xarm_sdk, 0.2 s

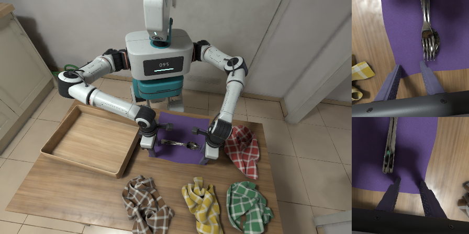R 487 -123 14, 4 8 -100, 91 -41 0, 46. L 579 90 15, -4 -8 -100, -91 41 1, 46. Base. Camera 870 -168 800, -56 20 -80, 26 96 6
right.set_servo_cartesian([487.1, -122.7, 14.3, 180.0, -5.1, 65.9])
right.set_gripper_position(303)
left.set_servo_cartesian([578.8, 89.5, 14.8, 179.5, -5.2, -114.4])
left.set_gripper_position(304)
base.move(0.0, 0.0, 0.0)

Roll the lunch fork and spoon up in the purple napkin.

right.set_servo_cartesian([487.2, -122.7, 12.9, 180.0, -5.1, 65.9])
left.set_servo_cartesian([578.8, 89.5, 13.3, 179.6, -5.1, -114.4])
